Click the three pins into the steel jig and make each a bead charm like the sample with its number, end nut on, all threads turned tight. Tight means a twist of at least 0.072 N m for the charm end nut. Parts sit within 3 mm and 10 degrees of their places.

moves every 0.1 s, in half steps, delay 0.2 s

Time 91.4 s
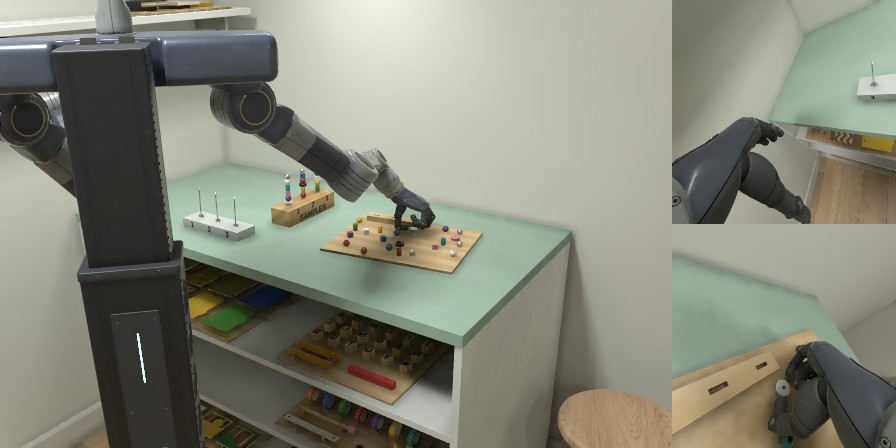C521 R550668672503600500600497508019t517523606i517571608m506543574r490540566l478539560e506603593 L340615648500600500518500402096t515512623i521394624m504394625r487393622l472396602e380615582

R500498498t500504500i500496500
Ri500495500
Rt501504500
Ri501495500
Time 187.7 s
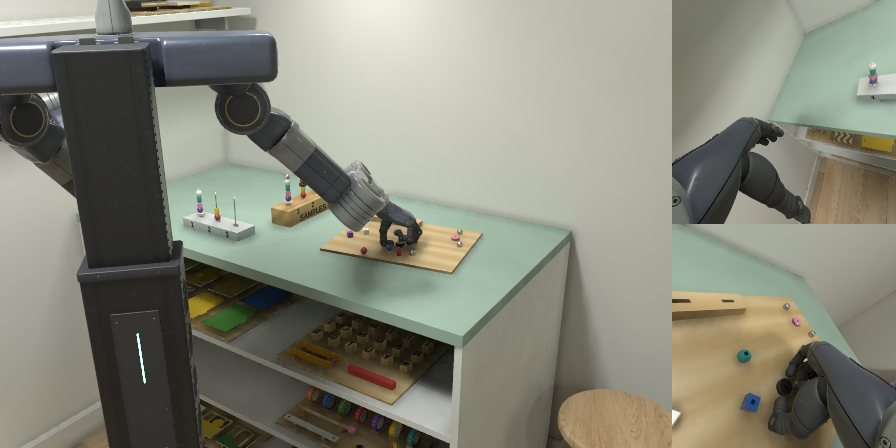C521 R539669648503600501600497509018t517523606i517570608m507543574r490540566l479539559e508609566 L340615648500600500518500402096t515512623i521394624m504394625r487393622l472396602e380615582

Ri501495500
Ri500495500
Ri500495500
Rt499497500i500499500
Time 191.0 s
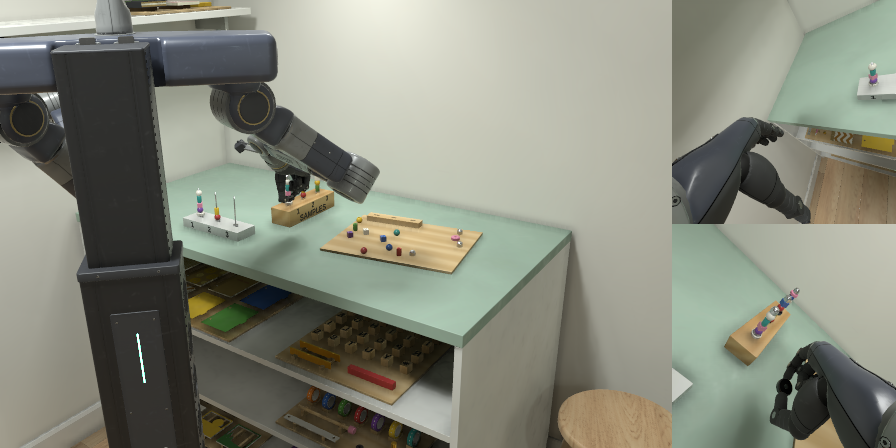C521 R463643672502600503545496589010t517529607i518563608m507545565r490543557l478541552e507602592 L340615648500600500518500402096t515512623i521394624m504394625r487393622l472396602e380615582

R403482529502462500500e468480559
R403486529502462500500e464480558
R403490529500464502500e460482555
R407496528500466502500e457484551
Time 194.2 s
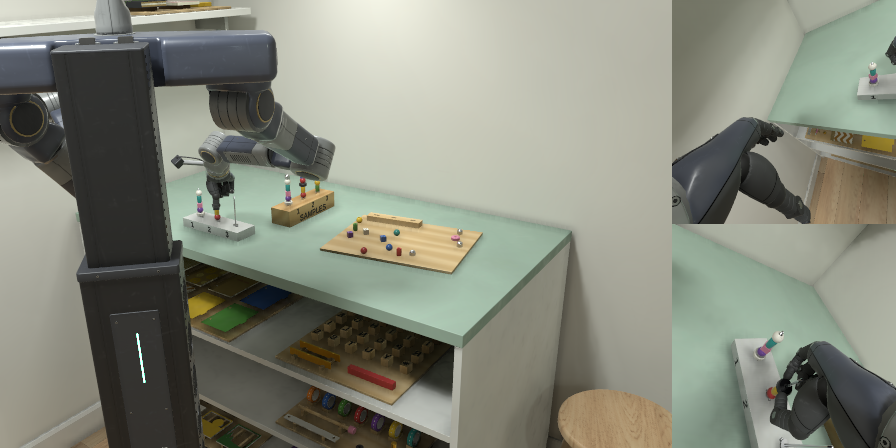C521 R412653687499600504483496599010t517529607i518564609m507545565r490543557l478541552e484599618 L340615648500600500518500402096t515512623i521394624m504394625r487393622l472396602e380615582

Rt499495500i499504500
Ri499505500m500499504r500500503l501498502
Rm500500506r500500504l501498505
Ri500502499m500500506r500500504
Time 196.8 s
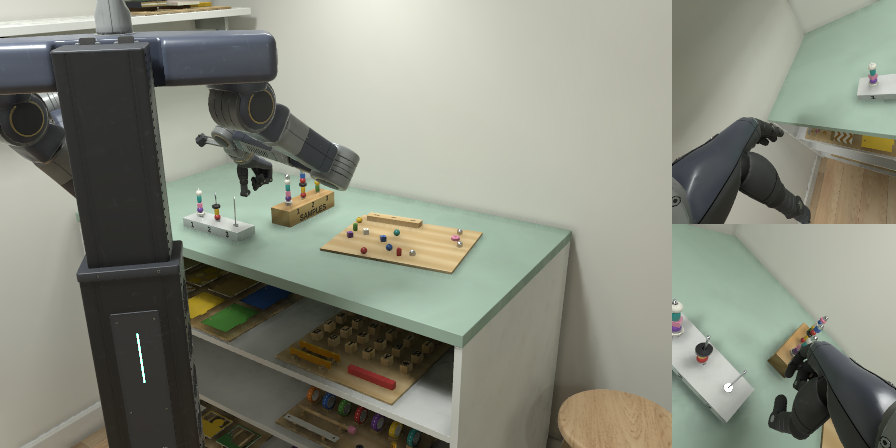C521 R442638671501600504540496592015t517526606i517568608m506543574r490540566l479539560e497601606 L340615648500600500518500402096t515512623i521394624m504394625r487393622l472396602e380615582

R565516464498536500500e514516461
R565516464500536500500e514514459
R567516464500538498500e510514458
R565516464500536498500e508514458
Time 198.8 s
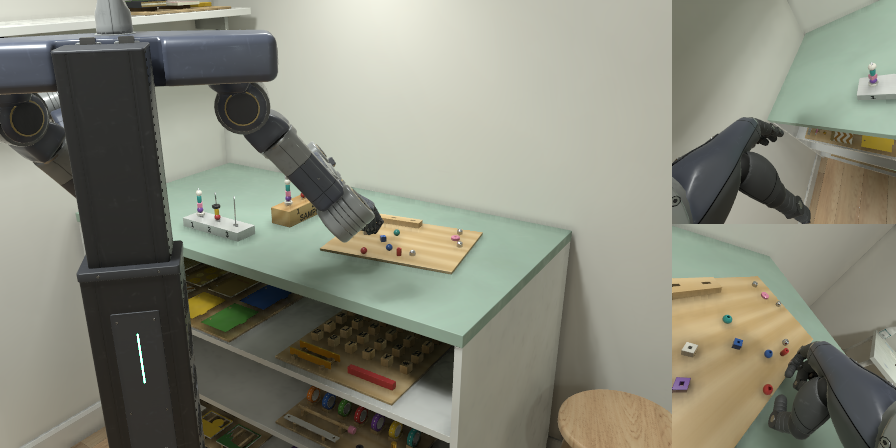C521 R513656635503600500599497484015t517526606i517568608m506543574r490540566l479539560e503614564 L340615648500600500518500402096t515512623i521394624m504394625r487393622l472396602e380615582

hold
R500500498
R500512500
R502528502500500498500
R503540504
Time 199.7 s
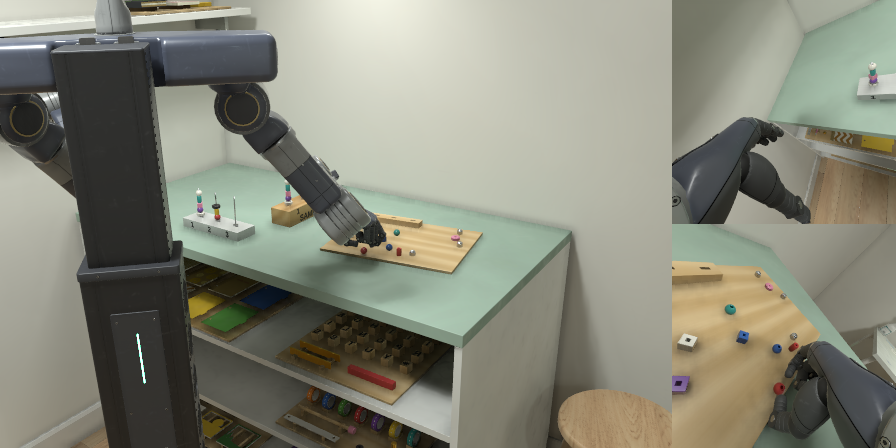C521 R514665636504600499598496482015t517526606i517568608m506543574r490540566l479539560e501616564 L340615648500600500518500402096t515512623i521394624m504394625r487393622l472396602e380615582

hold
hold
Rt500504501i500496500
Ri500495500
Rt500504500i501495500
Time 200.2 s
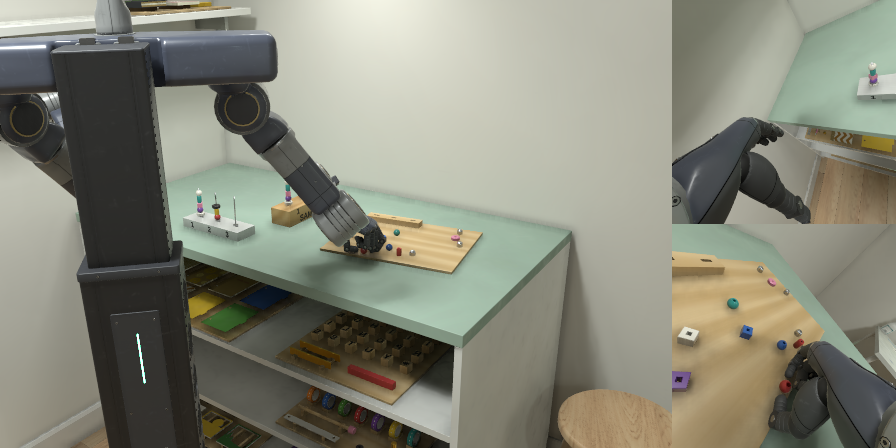C521 R514668636504600499598496482015t517526606i517568608m506543574r490540566l479539560e500616564 L340615648500600500518500402096t515512623i521394624m504394625r487393622l472396602e380615582

Rt500503500i501495500
Ri501495500
Rt500502500i500495500
Rt500498499i500499499
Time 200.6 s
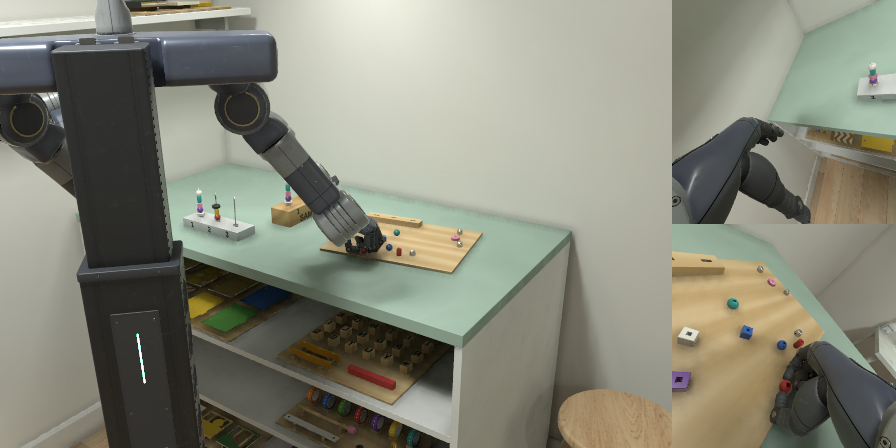C521 R514668636503600499598496482007t517531607i518562608m506543574r490540566l479539560e500616564 L340615648500600500518500402096t515512623i521394624m504394625r487393622l472396602e380615582

Rt500501498i500497498m501501498r500500498l500501498
Rt500502498m501500497r500500497l500500497
Rt501504499i501496499m500500497
Rm500500497r500500497l501500497
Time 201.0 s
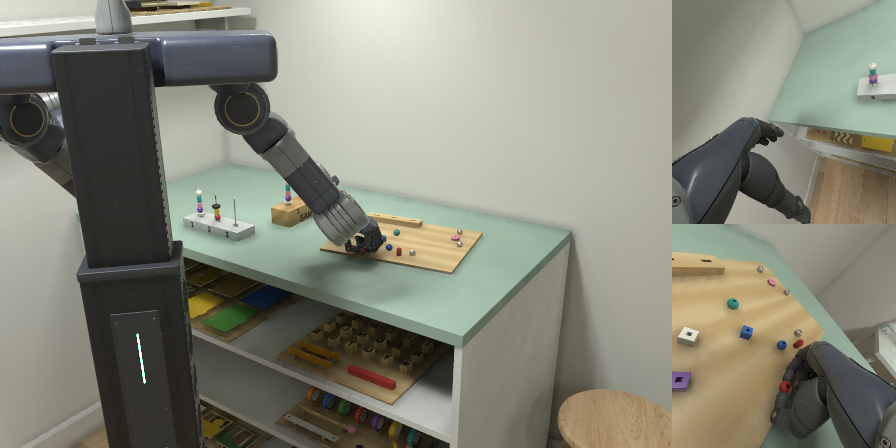C521 R514668636504600499598496482007t517530606i518560608m506543573r490540565l479539558e500616564 L340615648500600500518500402096t515512623i521394624m504394625r487393622l472396602e380615582

Ri501496498m500500497r500500497
Rt500503499m500500497l501501498
R500496498i500495498m500500497r500501497l500501498
R498478498
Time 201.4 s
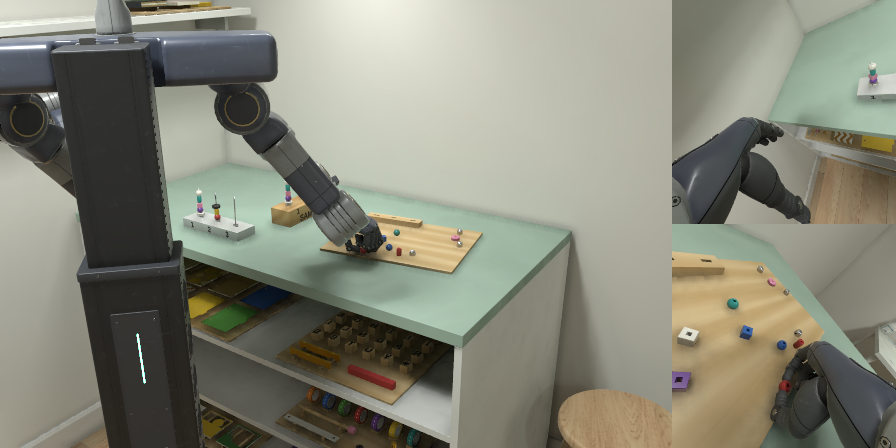C521 R514668636504600499598496482005t518532606i519560608m506543569r490540561l479539555e500616564 L340615648500600500518500402096t515512623i521394624m504394625r487393622l472396602e380615582

R494458501500498500500m500501498r500501498l500501498
R481450507500488500500
R468450513500478500500e518486510
R453460521500470500500m500500499r500501499e517486518
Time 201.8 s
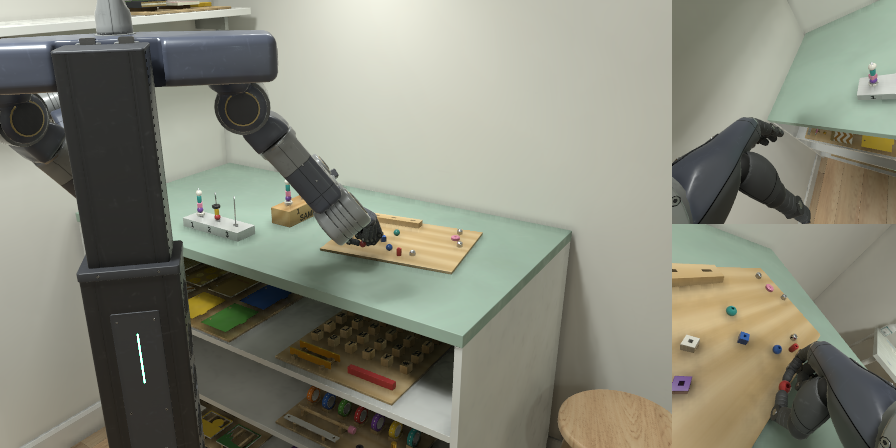C521 R513662637503600499599496484005t518532606i518560608m506544566r490541559l478541553e501616564 L340615648500600500518500402096t515512623i521394624m504394625r487393622l472396602e380615582

R438472529500464500500e510490525
R432478532500464500500e504492530
R432480534500464500500
R432482534500462500500
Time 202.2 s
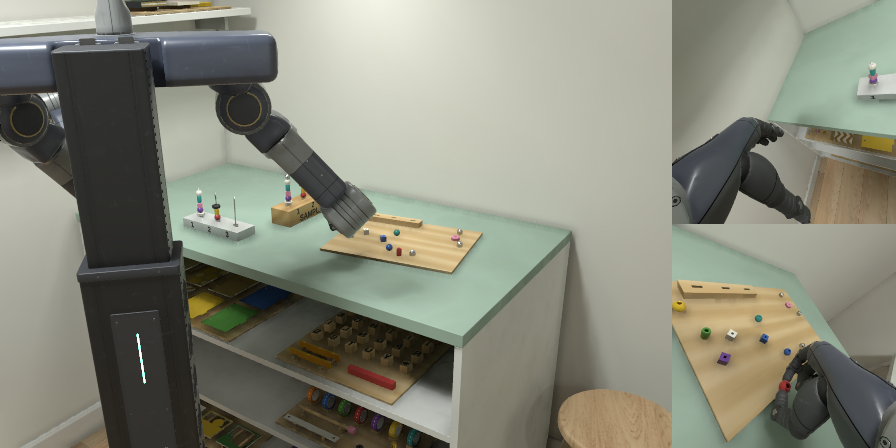C521 R502654642504600500600496508005t518532607i518560608m506544565r490542558l479541552e504613568 L340615648500600500518500402096t515512623i521394624m504394625r487393622l472396602e380615582

R430482533500462500500
R430480533500462500500
R432480532502464500500e502486540
R432480532502464502500e502484542
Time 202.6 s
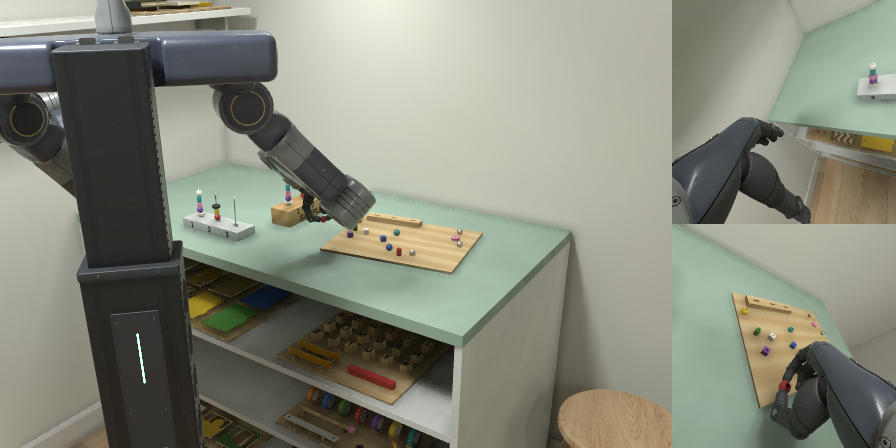C521 R487651650504600500593496536005t518532607i518560608m506544565r490542558l479541552e504612575 L340615648500600500518500402096t515512623i521394624m504394625r487393622l472396602e380615582

R432480532500462502500
R432480532500462500500
R432480532500464500500
R432480534500464502500
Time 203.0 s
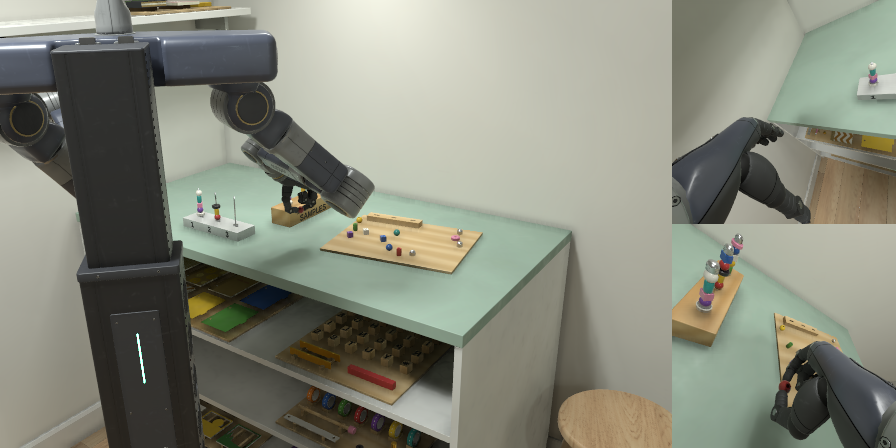C521 R472646658503600502579496561005t518532607i518560608m506544565r490542558l479541552e504609585 L340615648500600500518500402096t515512623i521394624m504394625r487393622l472396602e380615581

R432480532500462502500e493480546
R432480532502462500500e493476548
R432480532502462500500e488480544
R432480532500464502500e486480543
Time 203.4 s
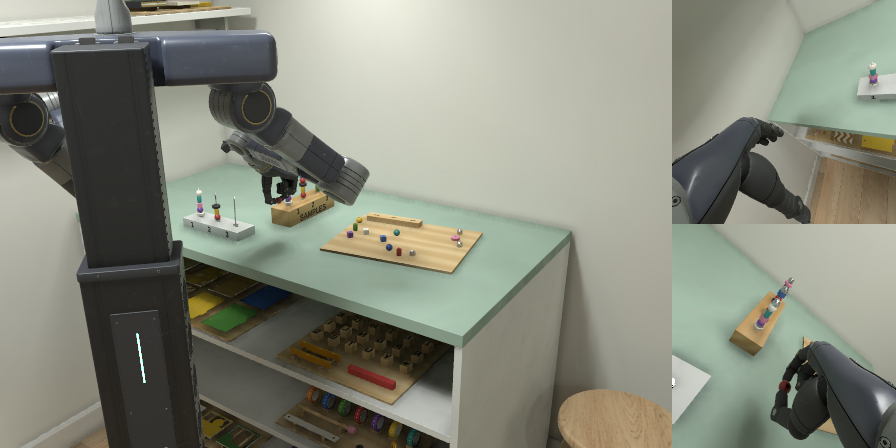C521 R457642666503600502558497581005t518532607i518560608m506544565r490542558l479541552e502605595 L340615648500600500518500402096t515512623i521394624m504394625r487393622l472396602e380615581

R432482534500464502500
R432484534500462500500
R432488532502462500500
R430492533502464502500
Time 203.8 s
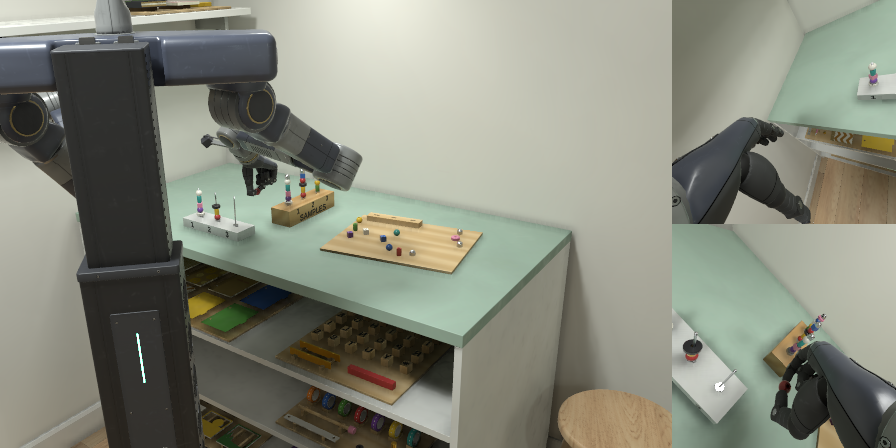C521 R442639674502600502533497594005t518532607i518560608m506544565r490542558l479541552e499601605 L340615648500600500518500402096t515512623i521394624m504394625r487393622l472396602e380615581

R430498533500464502500e477480538
R432500534500462502500e475478538
R434504532500464502500t498502498e472482532
R445504526502472502500e474486526
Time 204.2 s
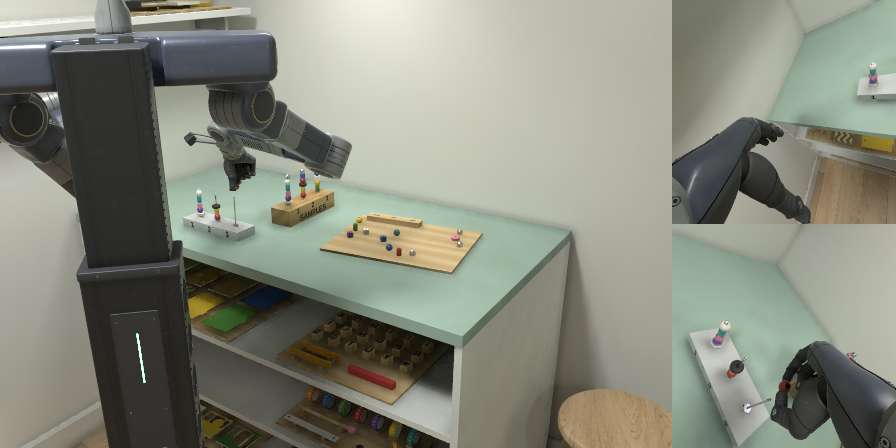C521 R426638682501600503504497600005t518532607i518560608m506544565r490542558l479541552e494596614 L340615648500600500518500402096t515512623i521394624m504394625r487393622l472396602e380615581

R460502518502478500500
R479500507
hold
hold
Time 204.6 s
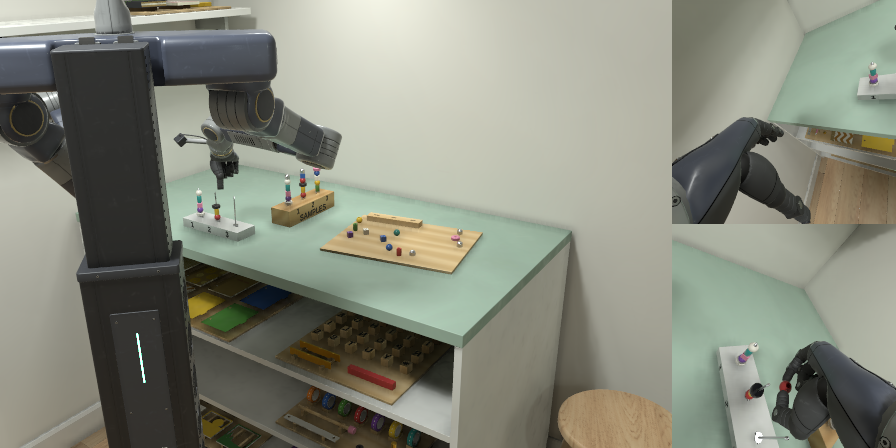C521 R415638688500600503484497599005t517532606i518560608m506544565r490542558l479541552e488593620 L340615648500600500518500402096t515512623i521394624m504394625r487393622l472396602e380615581

R502498498500500502500
hold
hold
R489502496
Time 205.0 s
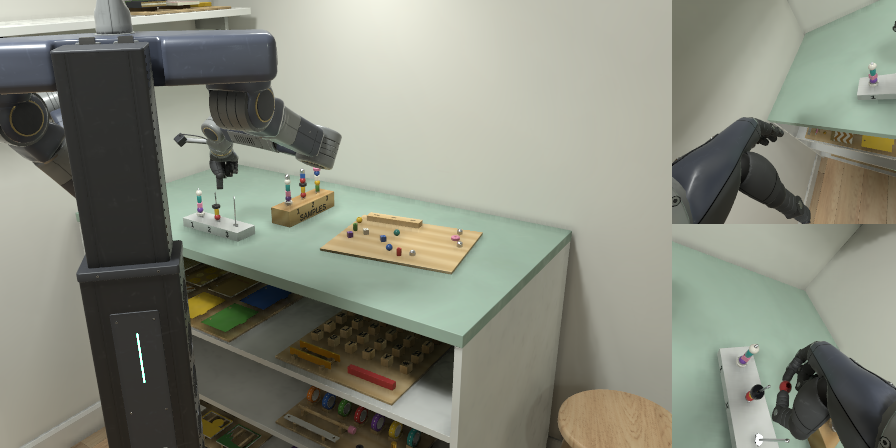C521 R415638688500600503484497599005t516532606i518560608m506544565r490542558l479541552e488593620 L340615648500600500518500402096t515512623i521394624m504394625r487393622l472396602e380615581

R481504495
R481506495
R487508496
R493510495
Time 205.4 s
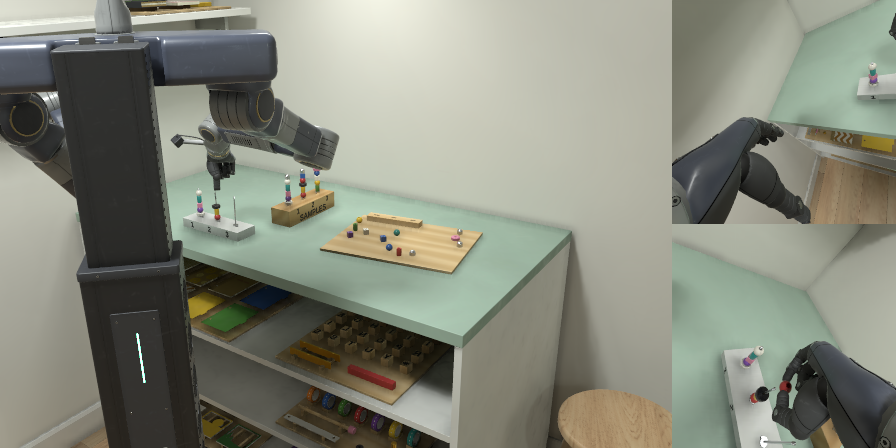C521 R413639687499600503484497599005t516532606i518560608m506544565r490542558l479541552e487593620 L340615648500600500518500402096t515512623i521394624m504394625r487393622l472396602e380615581

R497510496t501502499i501495497
R500508498
R500506498
R500504498
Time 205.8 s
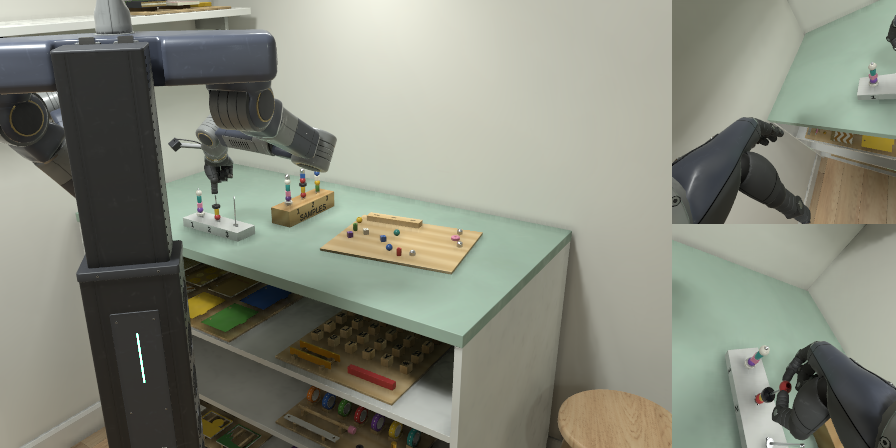C521 R411642687499600503484497599005t517532606i518560608m506544565r490542558l479541552e485595620 L340615648500600500518500402096t515512623i521394624m504394625r487393622l472396602e380615581

hold
hold
hold
R499514496
R499528496
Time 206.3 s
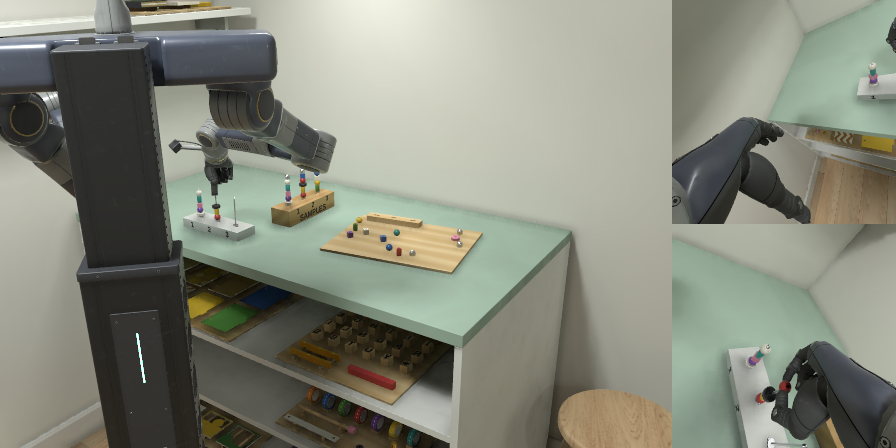C521 R411643687499600503484497599005t517532607i518560608m506544565r490542558l479541552e485595620 L340615648500600500518500402096t515512623i521394624m504394625r487393622l472396602e380615581

R500534498
R498530498t500502499i501496499e496506499
R498516498t500501500i500499500
R500502498t500499500i500501500
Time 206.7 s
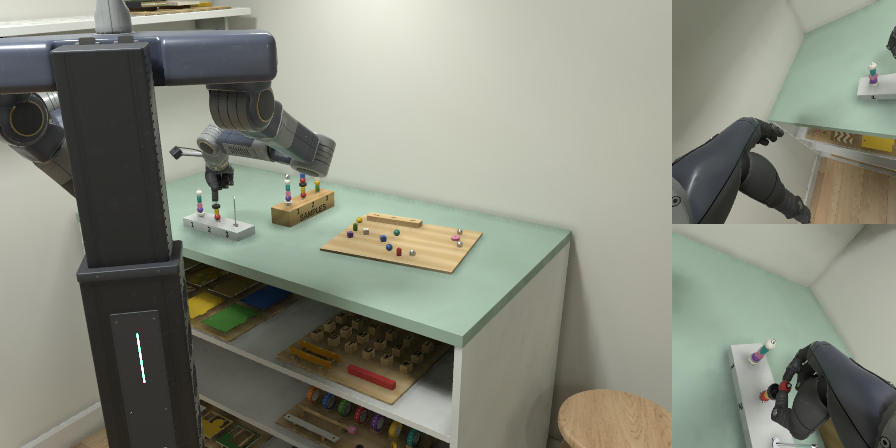C521 R412648687499600503484497599005t517532607i518560608m506544565r490542558l479541552e484598619 L340615648500600500518500402096t515512623i521394624m504394625r487393622l472396602e380615581

Rt500498500i500502500
Rt500496501i500503499
Rt500495500i500504499
Ri499505500m500499504r500500502l500499502
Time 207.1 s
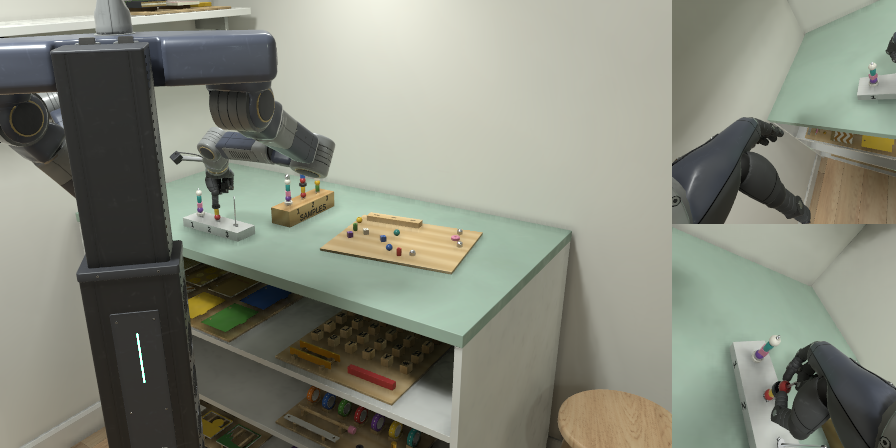C521 R411650687499600503484497599007t517531607i518562608m506544565r490542558l479541552e484598619 L340615648500600500518500402096t515512623i521394624m504394625r487393622l472396602e380615582

Ri499504500m500500506l501498503
Rt500500499m500500506r500499506l500499505
Rm500500505
Rm500500504r500499505l500500503
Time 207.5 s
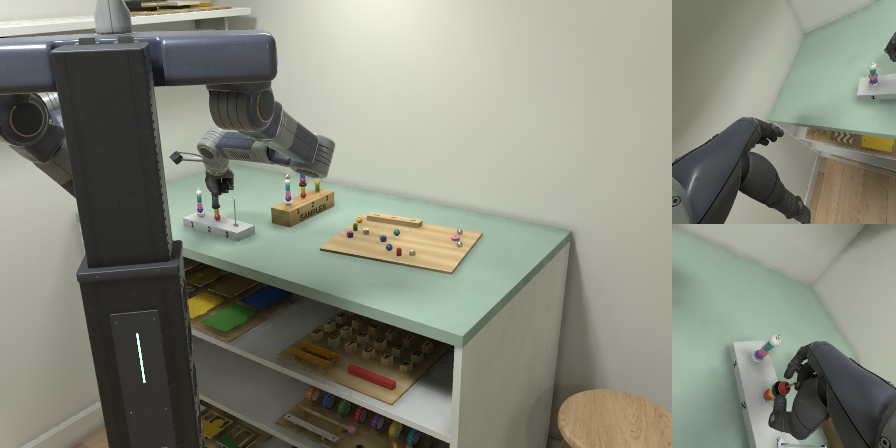C521 R411650687499600503484497599014t517526607i517567608m506543568r490542559l479540554e484598619 L340615648500600500518500402096t515512623i521394624m504394625r487393622l472396602e380615582

Rr500500502
Rr500500502l500500502
hold
hold
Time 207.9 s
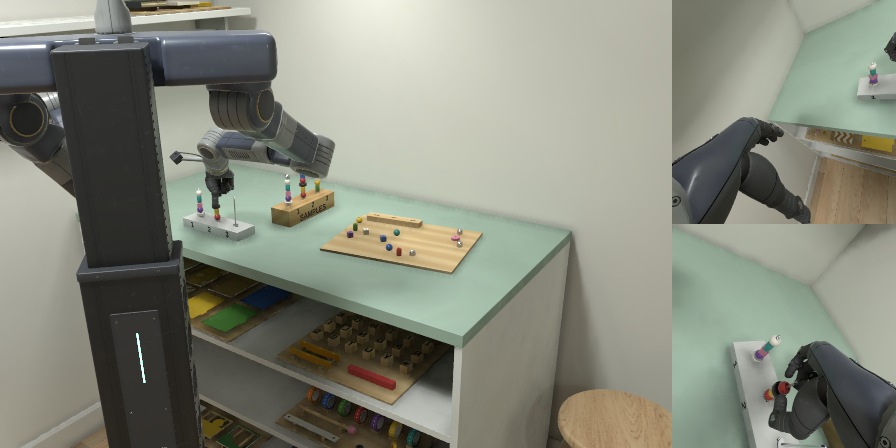C521 R411650687499600503484497599014t518526606i517568608m506544574r490541566l478539559e484598619 L340615648500600500518500402096t515512623i521394624m504394625r487393622l472396602e380615582

R500478498
R502454498
R511444494500504500500t500503499i501497499m500500499r500500499l501500499
R521448491500510500500t499500500i500499500m500500501r500499500l501500500
R540462486500516498500t500502499i500498499m500500499r500500499l501500499e523488494
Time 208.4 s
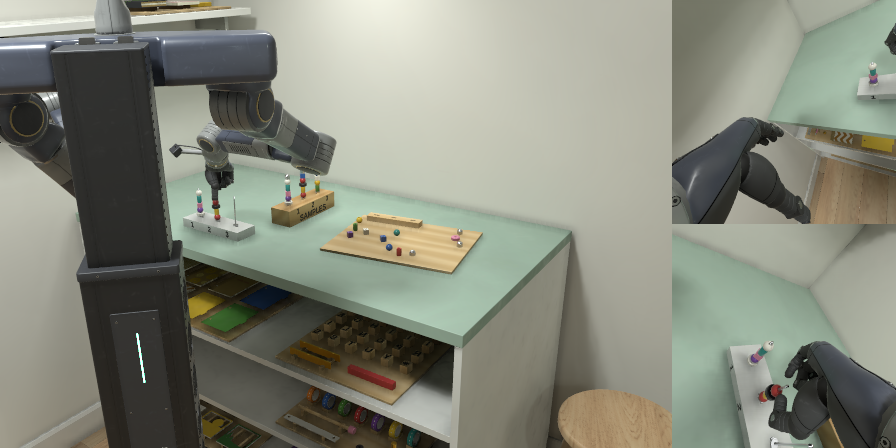C521 R412644687499600503485497599014t518526606i517568608m506544574r490541566l478539560e485596619 L340615648500600500518500402096t515512623i521394624m504394625r487393622l472396602e380615582

R562480483500522498500t500500501i500500501m500500501r500500501l500500501e534498481
R582494478500530500500e541510464
R597502471500536500500e544516453
R603506469500536500500e543518447
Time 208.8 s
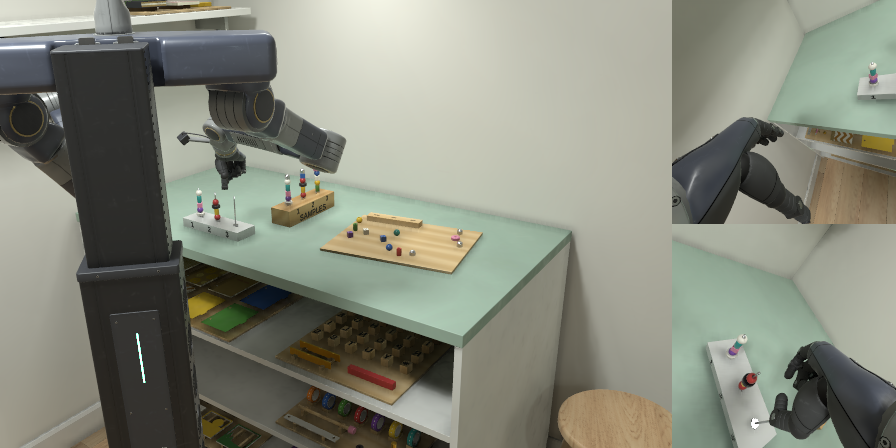C521 R423637684500600503499497600012t517528606i518566608m506544574r490540566l479539559e491594617 L340615648500600500518500402096t515512623i521394624m504394625r487393622l472396602e380615582

R603510469500536500500e540520443
R601516471500538498500e534518444
R601518471500538498500e528518445
R601520471500538498500e526516444
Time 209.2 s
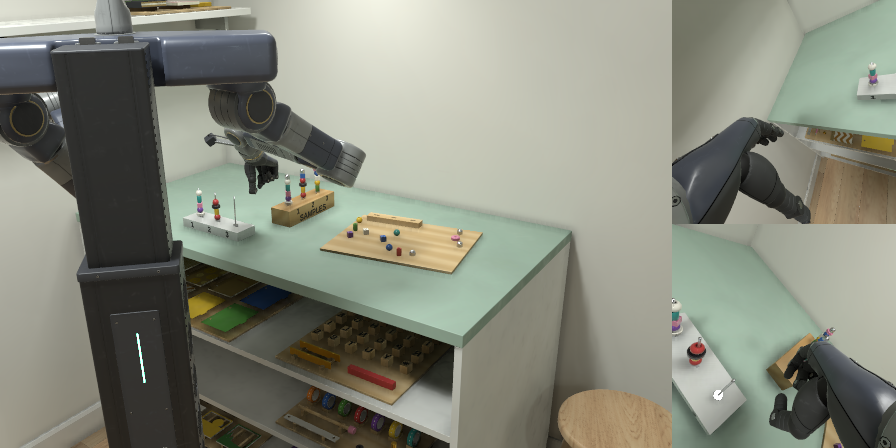C521 R446639678501600504527496596012t517528607i518566608m506544574r490540567l479539560e501599605 L340615648500600500518500402096t515512623i521394624m504394625r487393622l472396602e380615581

R601520471500538500500e522514444
R601520469500536500500e518512445
R601518469500536498500e512512448
R599518471498538498500e509510452
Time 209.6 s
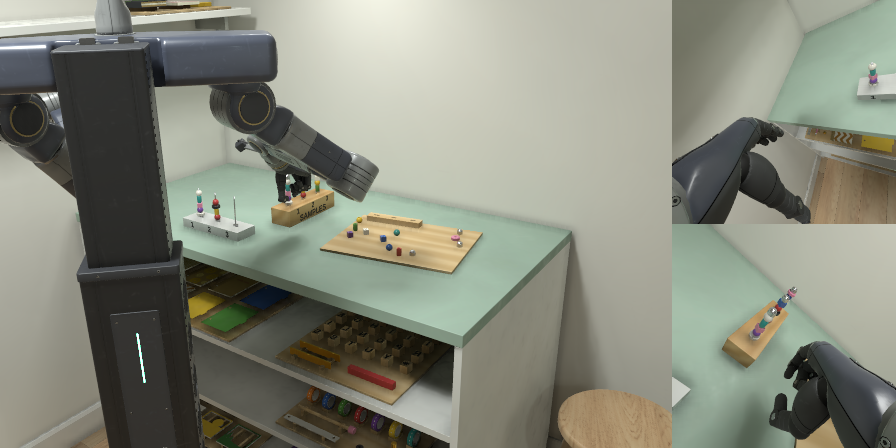C521 R469644672502600504554496584012t517528607i518566608m506544574r490540567l479539560e507602591 L340615648500600500518500402096t515512623i521394624m504394625r487393622l472396602e380615582

R601520471500538500500e508506456
R601520471500538500500e508506458
R601518471500538498500e505506465
R601518471500538498500e502504471
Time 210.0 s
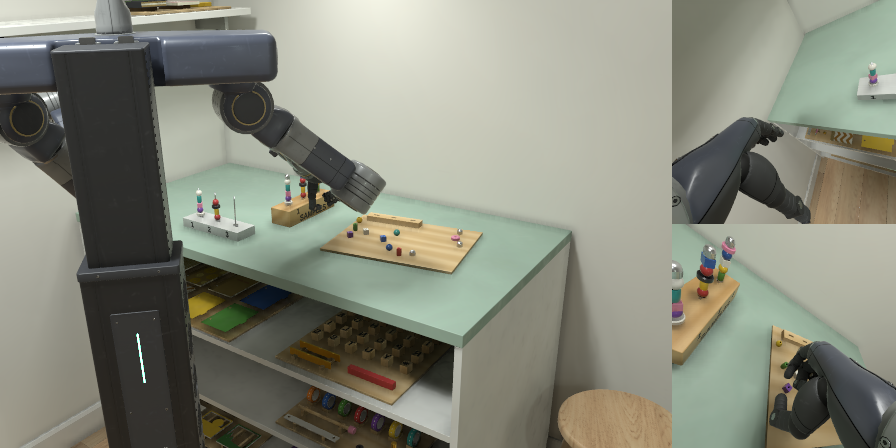C521 R489648666502600503573497568012t517528607i518566608m506544574r490540567l479539560e510605579 L340615648500600500518500402096t515512623i521394624m504394625r487393622l472396602e380615582

R599518471500536500500e502502475
R595518472500536500500e501500482
R589516473500534498500e502500490
R567512478500526498500
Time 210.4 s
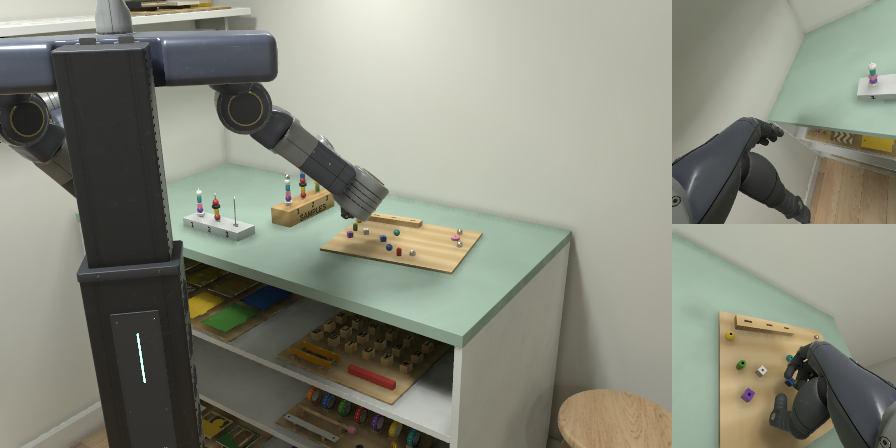C521 R515653659503600501591497541012t517528607i518566608m506544574r490540567l479539560e511606572 L340615648500600500518500402096t515512623i521394624m504394625r487393622l472396602e380615582

R544506485500516498500
R521500493500508498500
R506498497
hold
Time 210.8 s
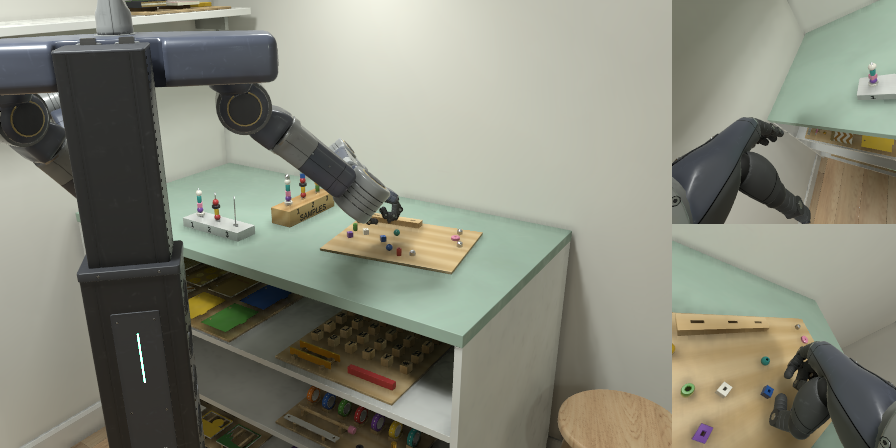C521 R528656655504600500597496525012t517528607i518566608m506544574r490540567l479539560e511606570 L340615648500600500518500402096t515512623i521394624m504394625r487393622l472396602e380615582

hold
R496514501
R496530503
R496540503502500502500
R496546501e490508501
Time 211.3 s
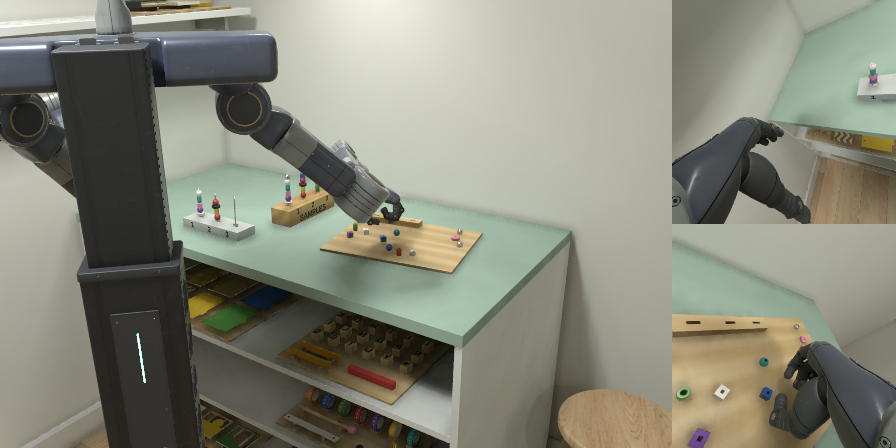C521 R528657656504600500597496524012t517528607i518566608m506544574r490540567l479539560e511606570 L340615648500600500518500402096t515512623i521394624m504394625r487393622l472396602e380615582

R498538498
R500526498
R500512498
R497502496
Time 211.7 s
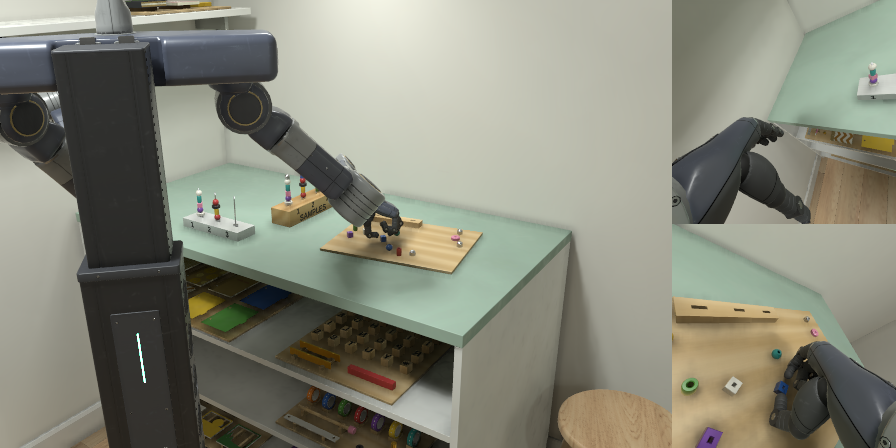C521 R528666656503600501597497524012t517528607i518566608m506544574r490540567l479539560e508608570 L340615648500600500518500402096t515512623i521394624m504394625r487393622l472396602e380615582

hold
Rt500504500i500495500
Rt500505500
Ri500494500
